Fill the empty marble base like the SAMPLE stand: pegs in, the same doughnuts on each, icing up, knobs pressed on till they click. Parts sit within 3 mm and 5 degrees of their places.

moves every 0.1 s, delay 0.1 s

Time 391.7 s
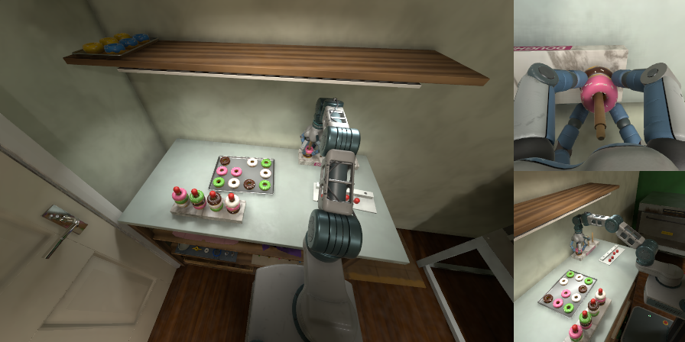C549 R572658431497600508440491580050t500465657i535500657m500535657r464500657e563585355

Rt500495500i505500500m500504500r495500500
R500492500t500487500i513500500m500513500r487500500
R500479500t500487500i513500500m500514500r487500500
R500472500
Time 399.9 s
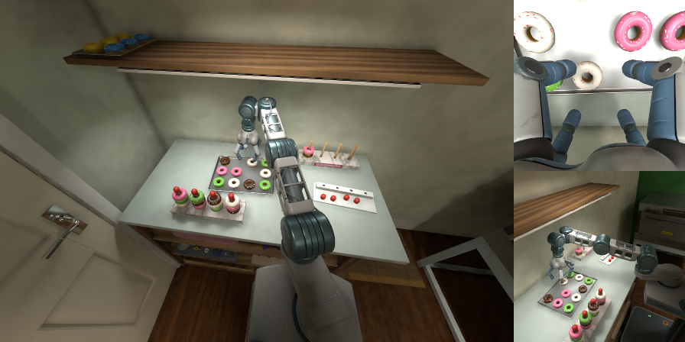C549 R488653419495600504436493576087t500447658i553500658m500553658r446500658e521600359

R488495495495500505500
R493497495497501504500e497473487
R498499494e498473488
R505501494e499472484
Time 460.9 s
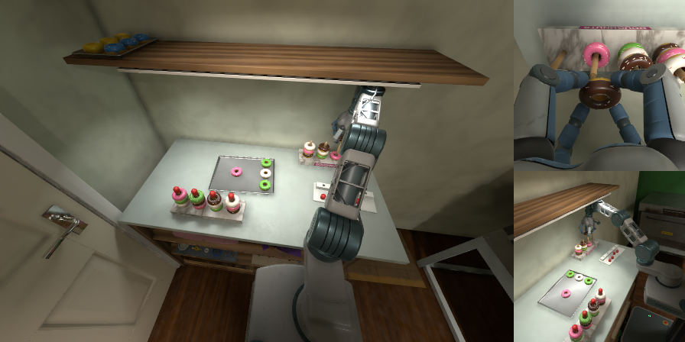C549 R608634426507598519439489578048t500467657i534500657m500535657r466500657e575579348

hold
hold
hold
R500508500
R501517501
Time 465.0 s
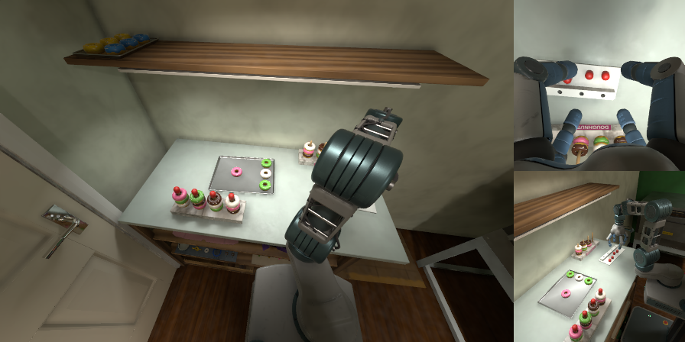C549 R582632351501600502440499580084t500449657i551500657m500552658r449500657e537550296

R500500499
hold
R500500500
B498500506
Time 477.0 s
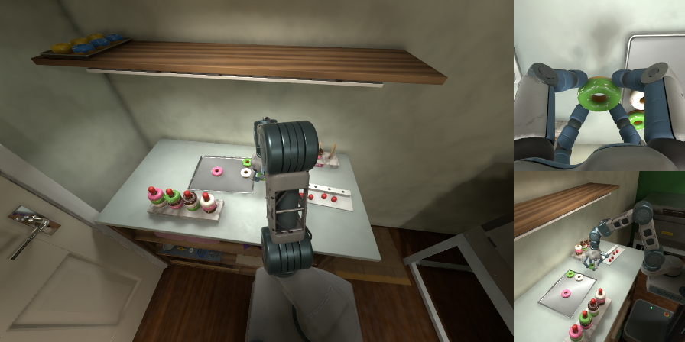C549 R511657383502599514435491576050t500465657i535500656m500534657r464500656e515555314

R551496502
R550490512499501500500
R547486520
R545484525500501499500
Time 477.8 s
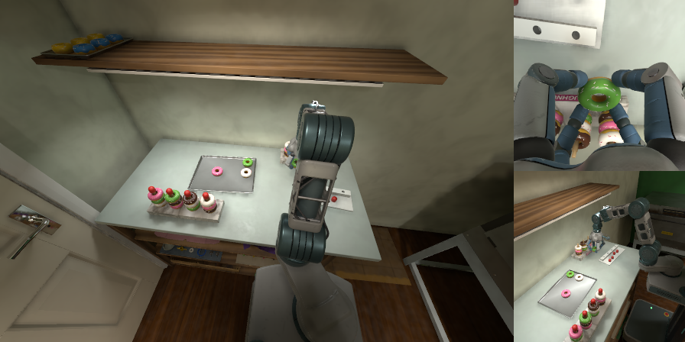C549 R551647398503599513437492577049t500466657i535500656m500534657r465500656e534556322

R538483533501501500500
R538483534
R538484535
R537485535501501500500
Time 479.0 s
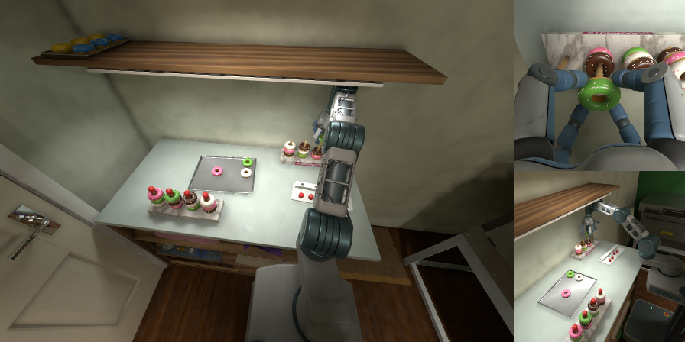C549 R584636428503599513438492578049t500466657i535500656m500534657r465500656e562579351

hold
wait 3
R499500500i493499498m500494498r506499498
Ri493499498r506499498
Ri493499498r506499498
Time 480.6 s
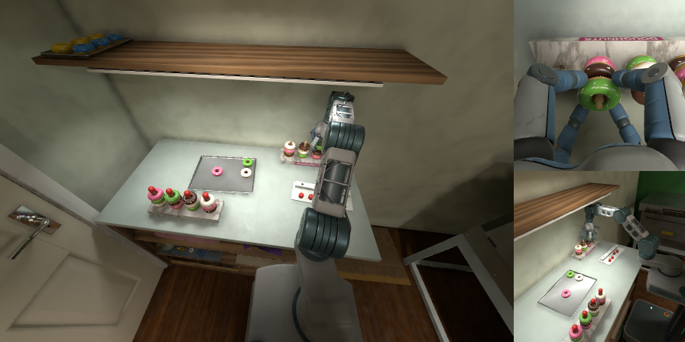C549 R584649428503599514439491579048t500466656i535500656m500534657r465500656e561578350

R500506500i493499498r506499498
Ri493499498r506499498
Ri493499498r506499498
Ri494499498r506499498
Rt500502499i497499499m500497499r503499499
R500500500t500500501i499500500m500501500r499500500
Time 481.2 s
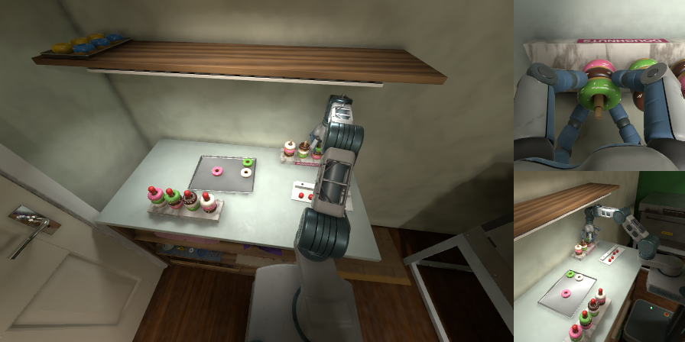C549 R584652428503599514439491579048t500466656i535500657m500534657r465500656e561579350

Rt500498500i502500500m500502500r498500500
Rt500496500i504500500m500504500r496500500
R500493500t500489500i512500500m500512500r489500500
R500479499t500486501i515500501m500515501r487500501
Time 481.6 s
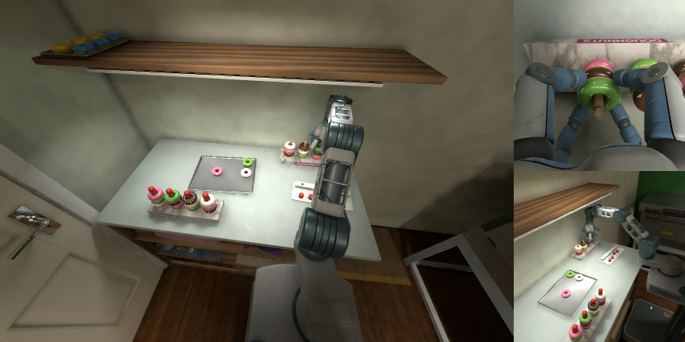C549 R584652428503599514439491579053t500464656i537500657m500536657r462500656e561579350

R499471497
R497473492i506500500e494491493
R493478482500499499500t500498500m500503500r497500500e486481484
R487482467499499499500
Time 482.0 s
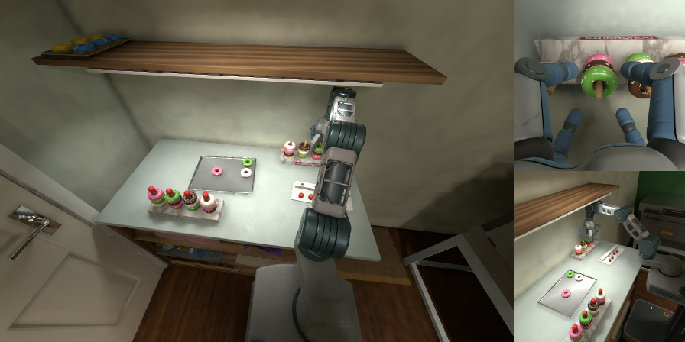C549 R583642427503599514439490579081t500450657i551500658m500550658r450500657e560576348

R481488457t500499500
R474499456499499499500
R465511464
R457518475
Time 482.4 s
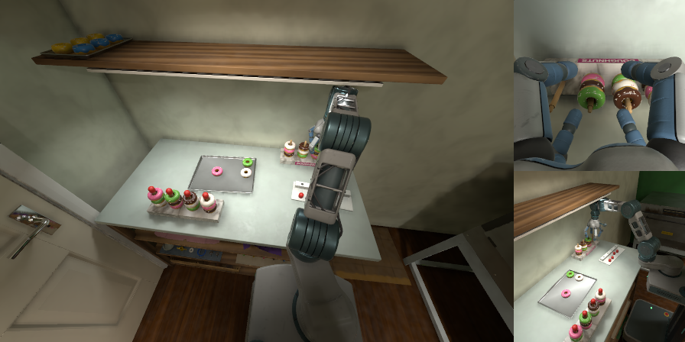C549 R577637413504599514438491578083t500449657i551500657m500551658r449500657e550562334

R453521485
R450520491498499500500
R448518495
R447515498500499500500
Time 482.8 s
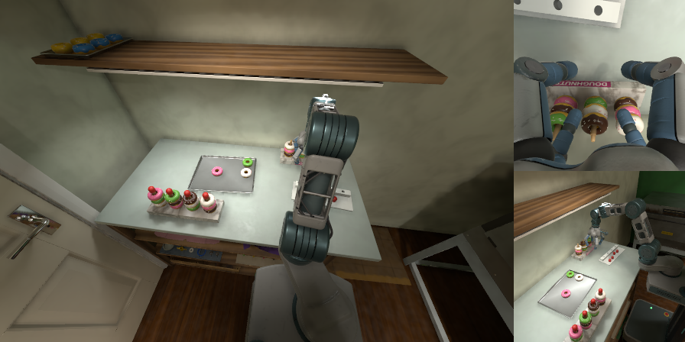C549 R556645403504599513437492578083t500449657i551500657m500551658r449500657e538558327

R446513499500499500500
R445511500
R445509500500499500500
R446507500
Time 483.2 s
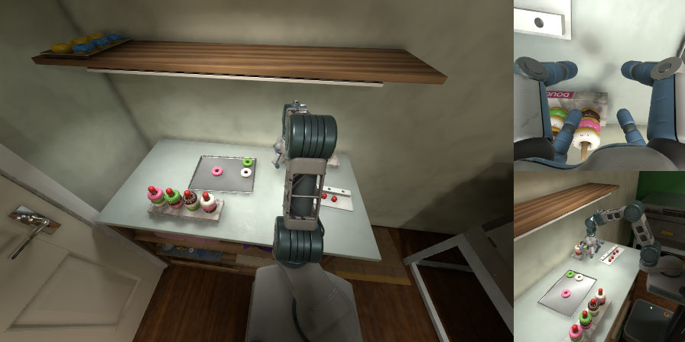C549 R533651402504599513436493577083t500449657i551500657m500551658r449500657e527559327

R446505500500499501500e471506500
R445504500500499501500e471507501
R445503499501499500500
R446502499501499500500
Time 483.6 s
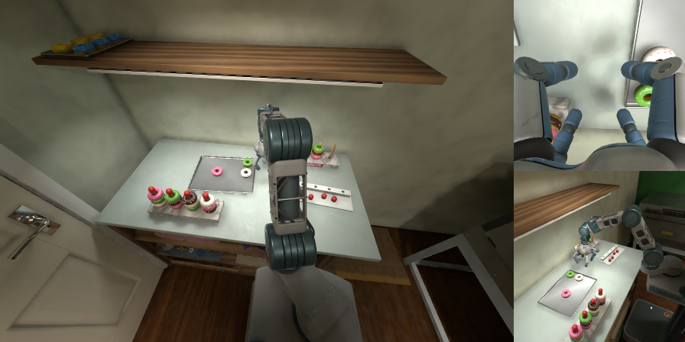C549 R509654402504599513436493576083t500449657i551500657m500551658r449500657e516562328

R452501499
R462501499500499500500
R477501499
R491500499
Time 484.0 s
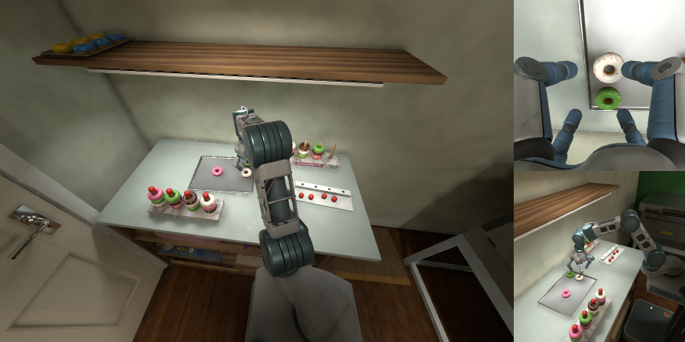C549 R489655402504599514435492575083t500449657i551500657m500551658r449500657e506564328

R498499500
hold
hold
R501512500t500505500i495500500m500495500r505500500
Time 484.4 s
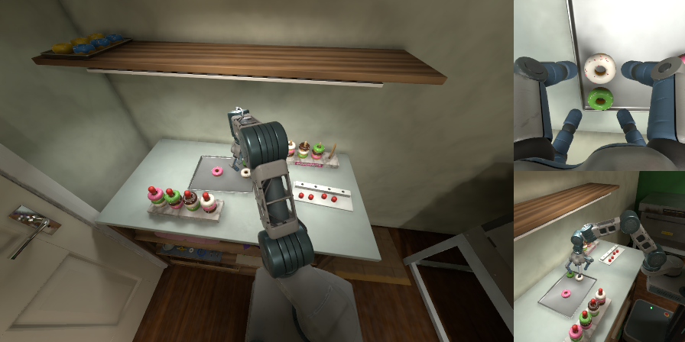C549 R486655401504599514435492575083t500449657i551500657m500551658r449500657e504565328

R501523500
R500531500t500505500i495500500m500495500r505500500
R500532500t500505500i495500500m500495500r505500500
R500528500t500505500i495500500m500495500r505500500
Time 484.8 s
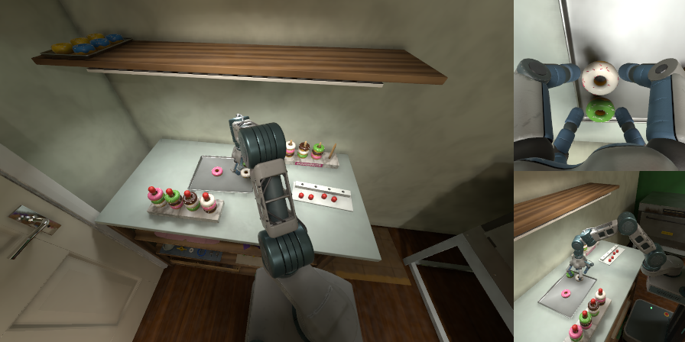C549 R486665401504599513435492575073t500454657i546500657m500547658r453500657e504567331

R500520500t500505500i495500500m500494500r505500500
R500510500t500505500i495500500m500494500r505500500
Rt500505500i495500500m500494500r505500500
Rt500505500i495500500m500494500r505500500
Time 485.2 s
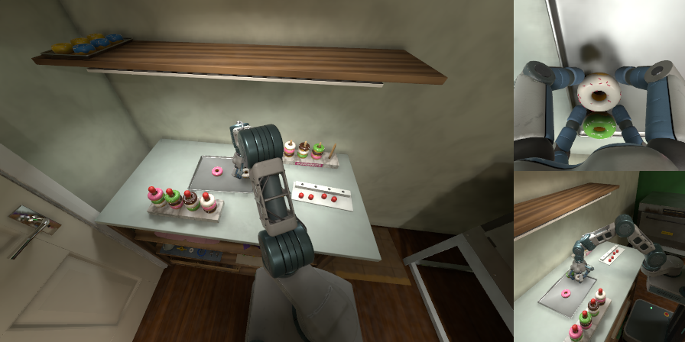C549 R486672401504599513434492575060t500461657i541500657m500540658r460500657e503570334

Rt500505500i495500500m500494500r505500500
Rt500499500i501500500m500499500r505500500
Rt500499500i501500500m500500499r501500500
Rt500504499i494500499m500493498r504500499
Rt500508498i489500497m500488496r509500497
R500498500t500508498
R500486500m500489497r509500497
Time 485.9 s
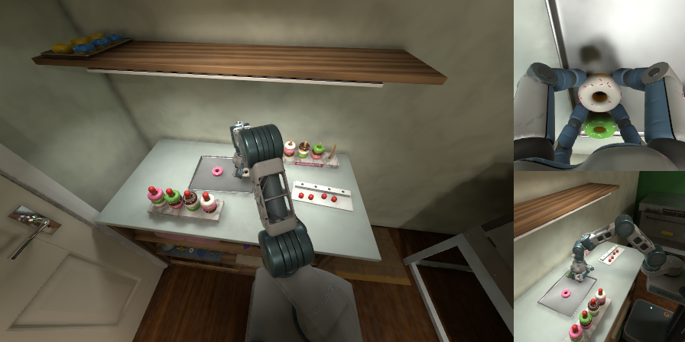C549 R486672401504599514435492575054t500464658i537500657m500537658r464500657e503570334

R502473501
R511472504
R522478508
R537483507
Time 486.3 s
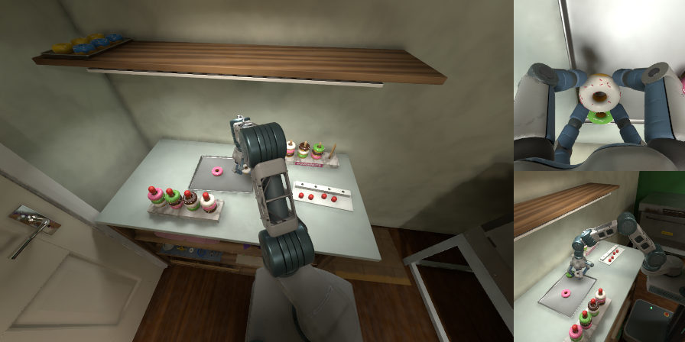C549 R488663402504599514434492575052t500465657i537500657m500535657r465500657e505567331

R548485500
R553489488500501500500
R551493478e521483479
R547496470500501500500
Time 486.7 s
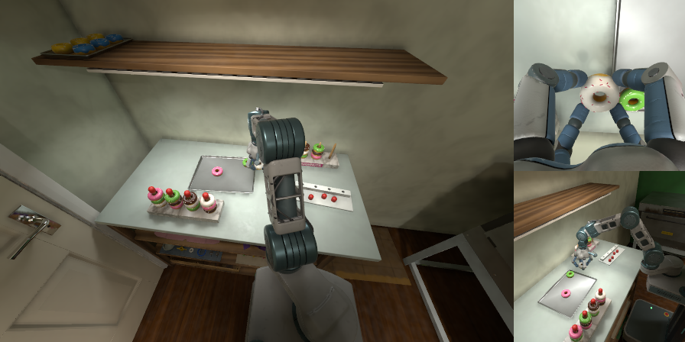C549 R507657402504599514435492575050t500465657i536500657m500535657r466500657e515562328

R544498466
R547498467
R548497470
R551494478499501499500
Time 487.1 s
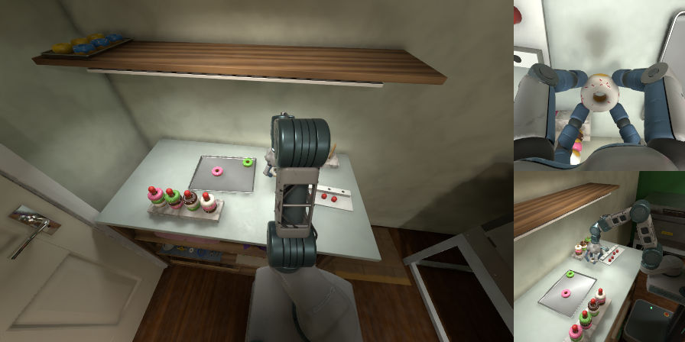C549 R527656389503599515436491576050t500466657i536500657m500534657r466500657e523555317

R553491488
R554488500500501499500
R553486511
R550484519
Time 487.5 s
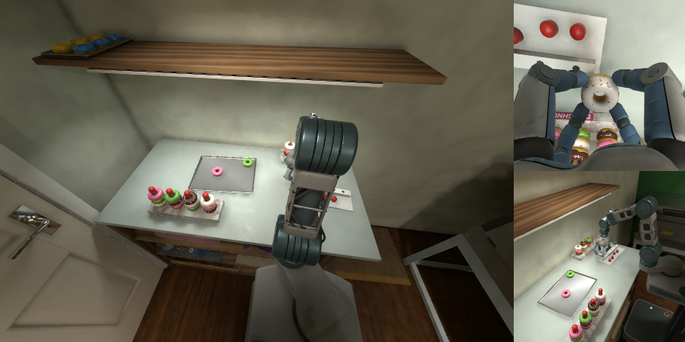C549 R549652383504599515436491577049t500466657i536500657m500534657r466500657e532552312

R548484525500501499500
R546484530
R544484533
R542485535501501500500
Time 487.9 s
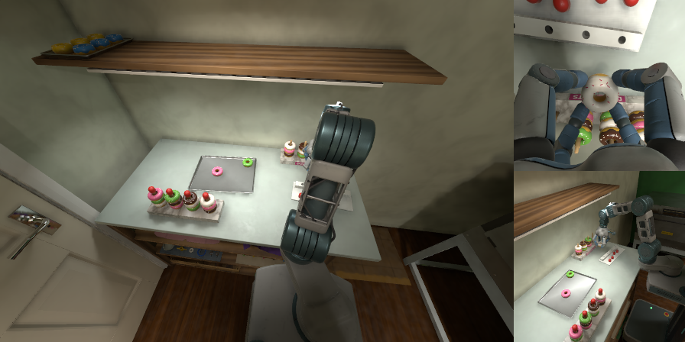C549 R570645393505599514437492577049t500466657i536500657m500534657r466500657e543555321

R541485537
R539485538
R538487540502501500500
R536489539
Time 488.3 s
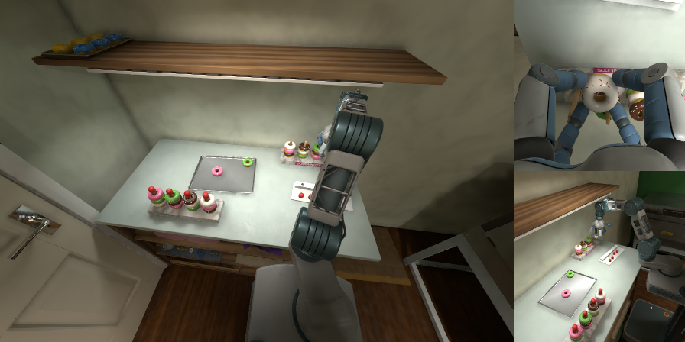C549 R586639407505599514438492578049t500466657i535500657m500534657r466500657e557562334

R532492537
R524498529
R516503520502500500500m499492497
R507502510m499492497
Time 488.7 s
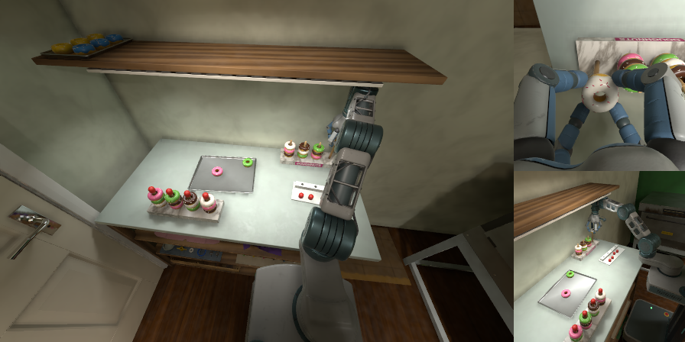C549 R601636423505599515438491578049t500466657i535500657m500534657r466500657e570576347

R502500504m499492497
Rm499492498
Rm499492498
R500501500m499492498
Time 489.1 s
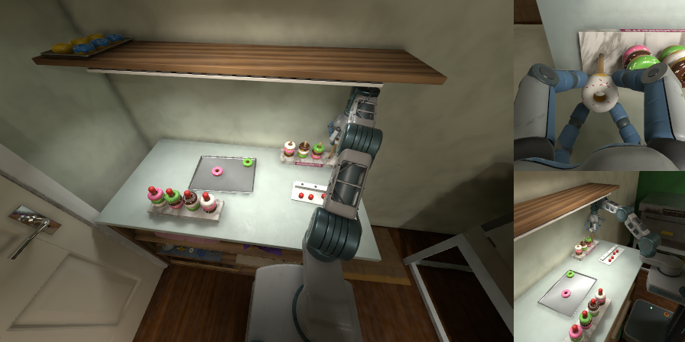C549 R603636426505598517438490578048t500466657i535500657m500534657r466500657e573579349

R499509499m498492497
R499520499m498492497
R499532499499500500500m498492497
R500540500498500500500m498492498e496511506
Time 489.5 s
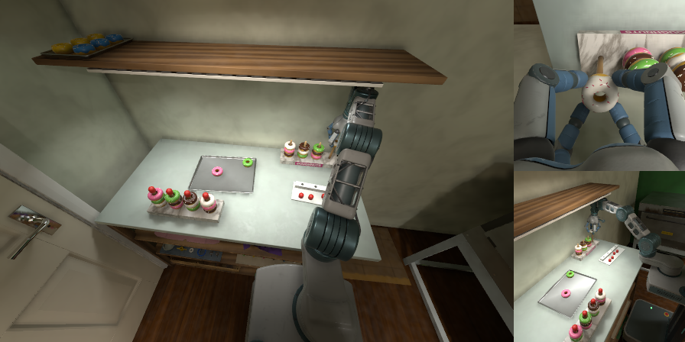C549 R603641426505598517438490578048t500466657i535500657m500534657r466500657e572579348

R500544500498500501500m498492498e498515507
R500542501m498492498
R501532500499500500500m498492497
R500522500m498492497
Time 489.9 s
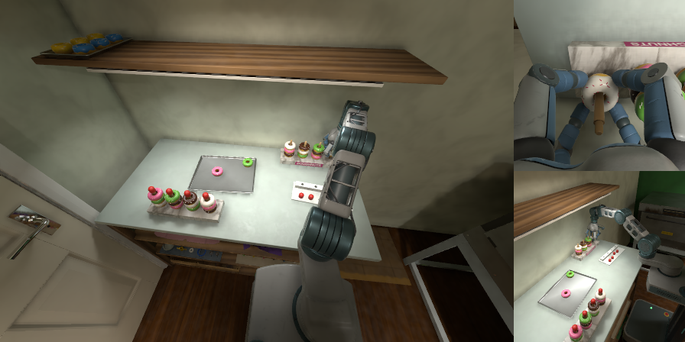C549 R603658426504599514438491578048t500466657i535500657m500534657r466500657e572584351

R499511500m498492497
Rm498492498
Rm498492498
Rm498492498
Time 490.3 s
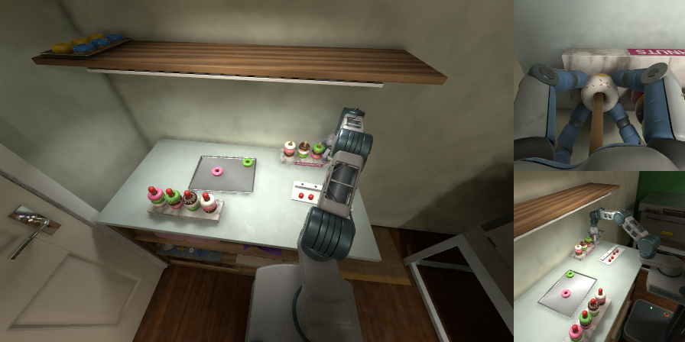C549 R603664426504599513438492578048t500466657i535500657m500534657r466500657e572586352

Rt500503499i494500499m499494498r505500499
R500500500t500501500i498500500m500498500r502500500
Rt500499500i501500500m500501500r499500500
R500501500t500497500i503500500m500503500r497500500
R500499500t500495500i505500500m500505500r495500500
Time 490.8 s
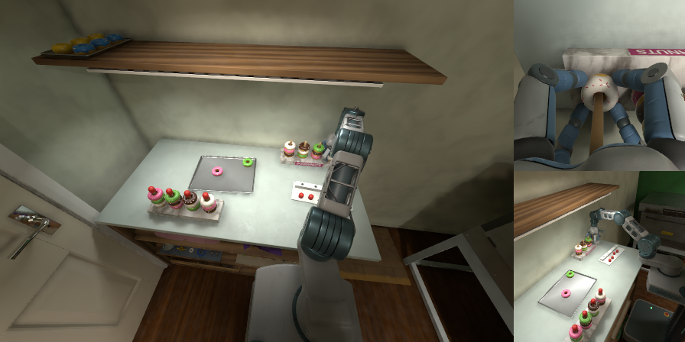C549 R603664426504599514438492578051t500465657i536500657m500535658r465500657e572586352

R500486500t500483500i518500500m500517500r484500500
R500471500501500500500t500485500i517500500m500514500
R500458500502500499500t500491500i510500500
R500452499502500499500i502500500r496500500
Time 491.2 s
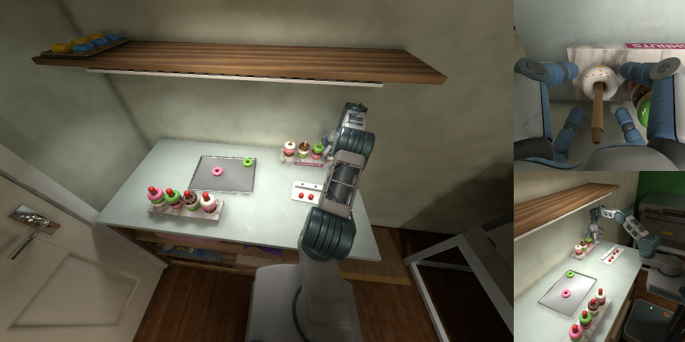C549 R603656426505599514438491578081t500449657i551500657m500549658r451500657e571584351

R499458497
R498469494501500500500
R492478483500500500500
R485482470
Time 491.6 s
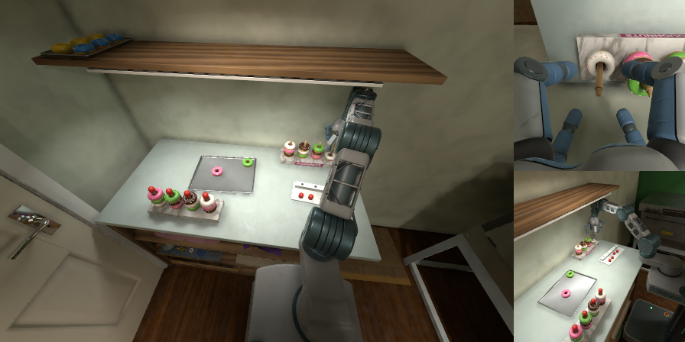C549 R602641425505598517438490578083t500449657i551500657m500551658r449500657e570578347

R476488462499500500500
R469496460499499500500
R461504464
R456509470498499500500
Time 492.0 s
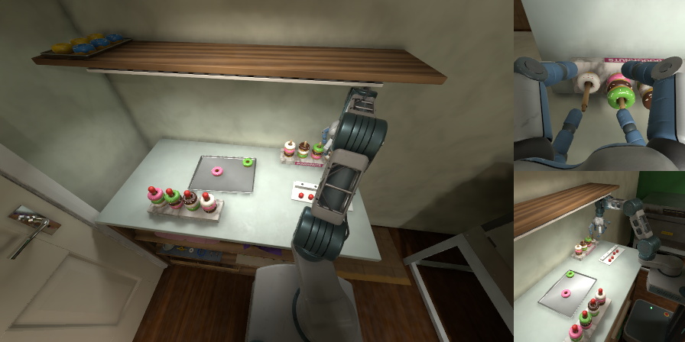C549 R591636408505598517438490578083t500449657i551500657m500551658r449500657e560563334

R452513479e466490483
R450515486498500501500e468494488
R448515492
R448515497499499501500
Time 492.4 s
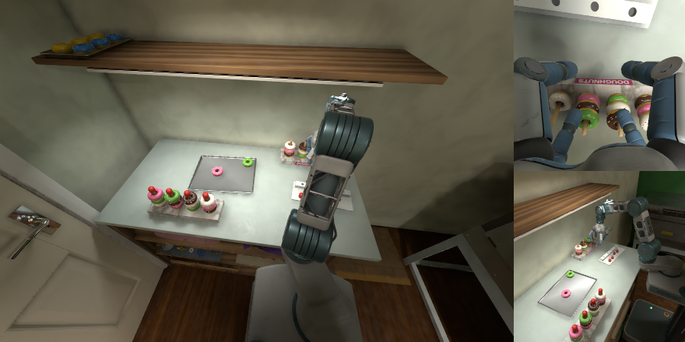C549 R570642400505599515437491577083t500449657i551500657m500551658r449500657e545557325

R448514502
R447513505499499501500
R447512508
R448510511500499501500
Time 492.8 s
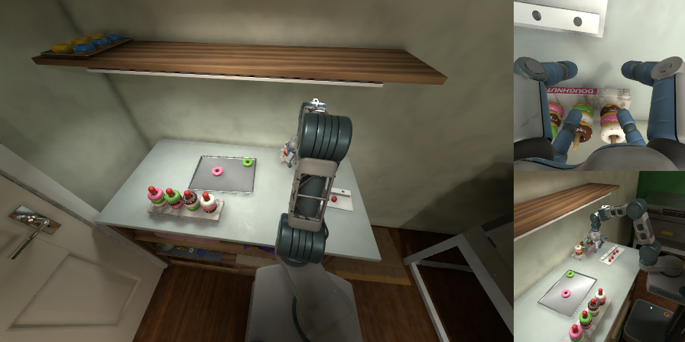C549 R547648401504599514437491577083t500449657i551500657m500551658r449500657e535557325

R448509513500499501500
R448508514
R448507515500499501500
R448506516
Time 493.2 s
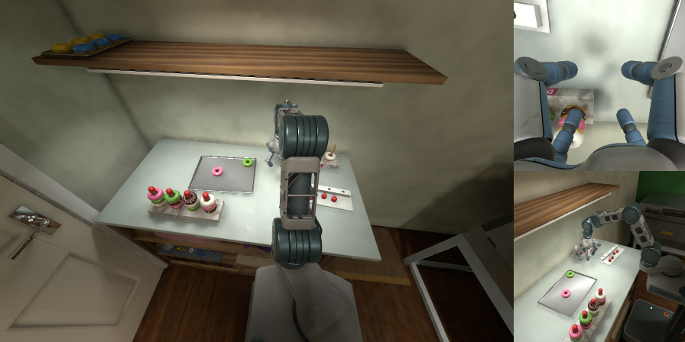C549 R525652406503599514436491576083t500449657i551500657m500551658r449500657e526560329

R449505517500499501500
R449504519
R450503520500499500500
R453503519
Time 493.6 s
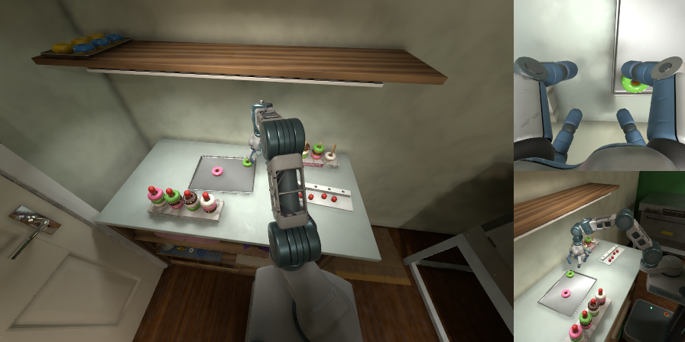C549 R503654414502599513435491576083t500449657i551500657m500551658r449500657e516567336

R461503516
R472502512
R486500507
hold
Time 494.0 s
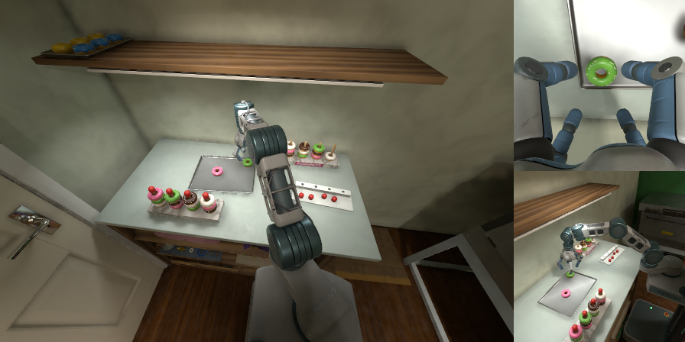C549 R488655420502599513435492575083t500449657i551500657m500551658r449500657e507577343

hold
R501500500
hold
hold
R501511500t500505500i495500500m500495500r505500500
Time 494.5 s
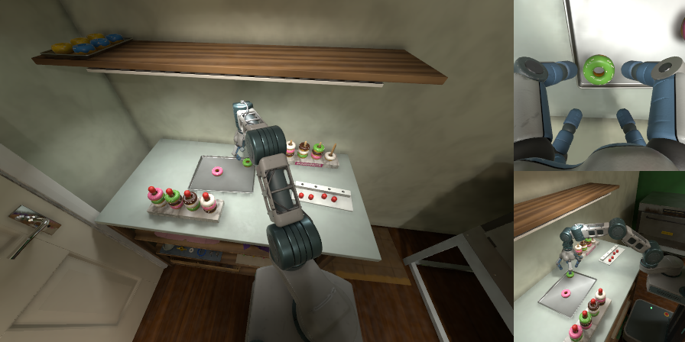C549 R487655420502599513435491575083t500449657i551500657m500551658r449500657e507578344

R501523500
R501531500t500505500m500495500r505500500
R500532500t500505500i495500500m500495500r505500500e496511505
R500528500t500505500m500495500r505500500e496511504
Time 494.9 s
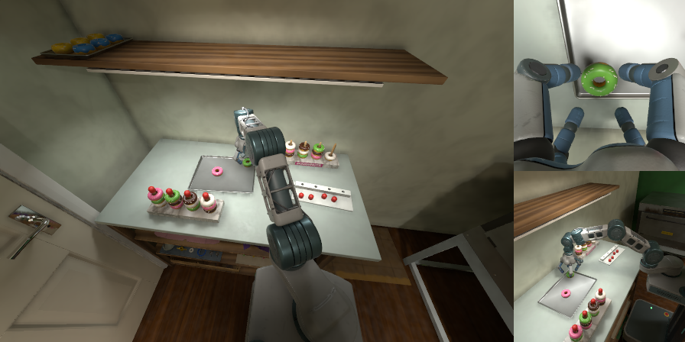C549 R488665420502599513435491575073t500454657i547500657m500546658r454500657e506580345

R499520500t500505500i496500500m500495500r505500500e498507504
R500510500t500505500i496500500m500495500r505500500e498504502
R501503499t500505500i496500500m500495500r505500500
Rt500505500i496500500m500495500r505500500
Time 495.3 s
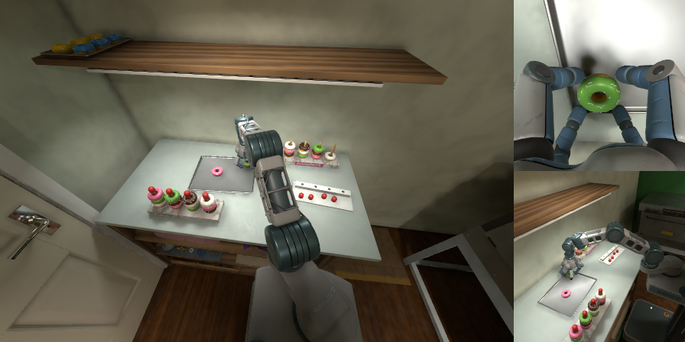C549 R487672420502599513435491575060t500461657i542500657m500540658r460500657e505583346

Rt500505500i496500500m500495500r505500500
Rt500499500i496500500m500499500r499500500
Rt500499500i496500501r499500500
Ri496500501
Rt500502499i499500499m500496499r503500499
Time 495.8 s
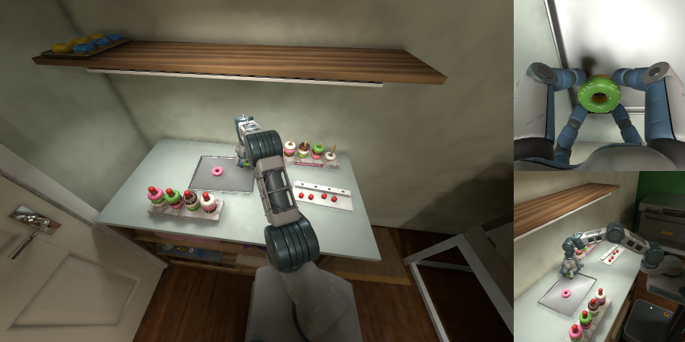C549 R488672420502599513435491575057t500462658i537500658m500538658r461500658e505583346

R500498501t500506499i494500498m500491498r508500498
R500486501t500507498i492500497m500488497r511500497
R501472500i491500497
R505460501
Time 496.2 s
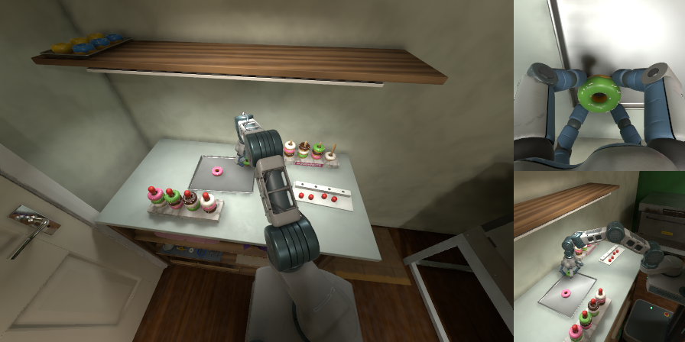C549 R488668420502599513435491575053t500464657i536500657m500536658r463500657e505582345

R512454505499500501500m500490497
R522454509
R532459512500501502500i493500498
R539466513500501502500
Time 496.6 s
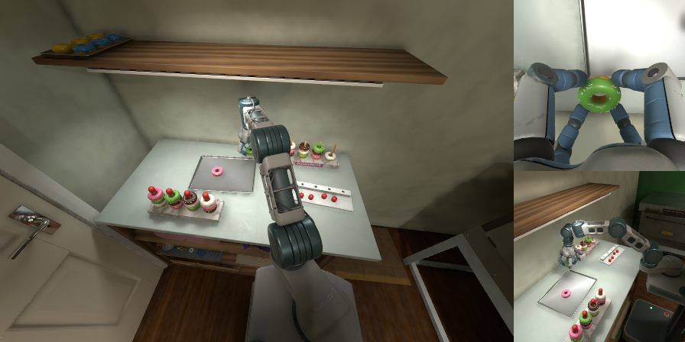C549 R494649423501599513435491575052t500465657i535500657m500536658r464500657e510578344

R545471514
R549478514500500501500
R550483512500501501500
R552486510
